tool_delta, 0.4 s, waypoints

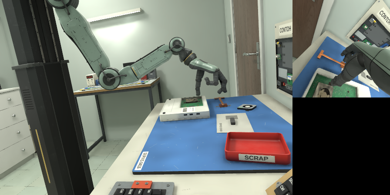R 276 200 968, 4 100 -2, 94 -4 -35, 90, tips 21 -3 149, 27 117 151, 6 94 148, -14 48 79. Base. Camera 273, -3 19 98, 99 14 0

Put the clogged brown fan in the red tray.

R500499500500500500525t499493498i504506499m502529502r500500500 B500500500
